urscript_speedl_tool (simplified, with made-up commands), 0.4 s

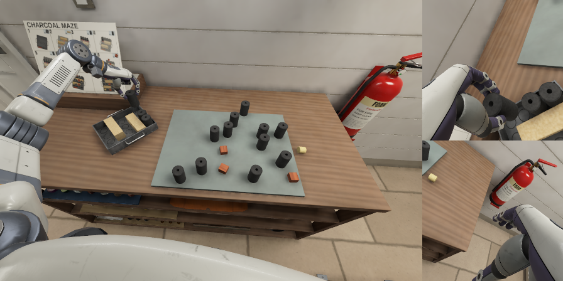R 569 338 121, 0 100 0, 21 0 98, 96, tips 15 -12 123, 21 106 124, 4 106 125, -13 107 122, -28 104 102. L -350 449 608, 1 100 0, -74 1 -67, 33, tips 15 -21 124, 24 -69 126, 6 -70 126, -10 -43 56, -22 -42 51. Base. Head 12 52. Camera 600, 0 79 61, 100 0 0

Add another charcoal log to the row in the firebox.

right: speedl(in_tool([0.000, 0.000, 0.000, 0.00, 0.00, 0.00]), a=5)
right: rq_move(0)
right: set_thumb([0.000, 0.000, 0.000])
right: set_index([0.000, 0.000, 0.000])
right: set_middle([0.000, 0.000, 0.000])
right: set_ring([0.000, 0.000, 0.000])
right: set_little([0.000, 0.000, 0.000])
left: speedl(in_tool([-0.001, 0.000, 0.059, 0.02, -0.02, 0.00]), a=5)
left: rq_move(205)
left: set_thumb([0.000, 0.000, 0.000])
left: set_index([0.000, 0.000, 0.000])
left: set_middle([0.000, 0.000, 0.000])
left: set_ring([0.000, 0.000, 0.000])
left: set_little([0.000, 0.000, 0.000])
set_base([0.000, 0.000, 0.000])
set_head([0.00, 0.00])
